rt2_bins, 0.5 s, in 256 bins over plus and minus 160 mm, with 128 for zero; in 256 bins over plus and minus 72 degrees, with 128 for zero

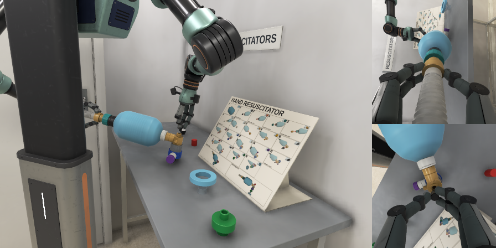R 231 -284 159, -2 19 -98, 98 -17 -5, 6, tips 0 -13 145, 12 10 147, -12 10 147. L 194 100 153, 24 -96 -15, -14 12 -98, 31, tips 0 25 144, 12 -24 146, -12 -24 145. Base. Camera -614 -578 396, 92 30 -25, 32 -95 4

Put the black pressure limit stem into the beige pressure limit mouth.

0 129 130 125 128 128 128 255 128 128 128 128 128 128 128 128 128 128 128 128 128 128 128 221 128 128 128 128 128 128 128 128 128 128 128 128
